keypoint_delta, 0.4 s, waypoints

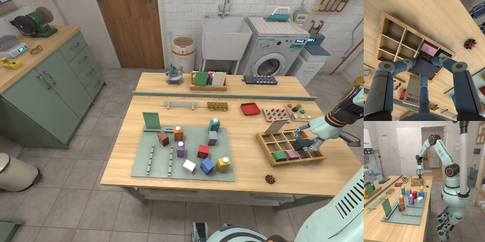R 537 547 313, 0 100 0, -99 0 -10, 38, tips 0 -27 146, 23 13 146, -24 13 146. Base. Camera 683, 0 78 62, 100 0 0

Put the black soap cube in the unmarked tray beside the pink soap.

R554530496488499500517500500t500509497i487494495m513494495 B500500500
